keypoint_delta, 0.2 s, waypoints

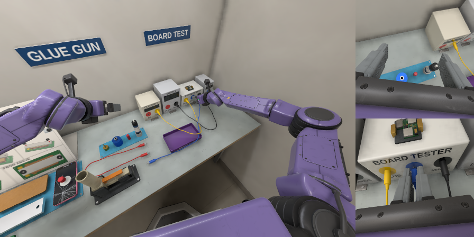R 115 491 624, -42 57 71, 86 0 51, 12. L -293 326 349, -7 67 74, 100 0 9, 94. Base. Head -13 48. Camera 1334, 0 74 67, 100 0 0

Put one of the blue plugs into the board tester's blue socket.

R499501503509498506490498495 L499501502501500500501500500 B500500500
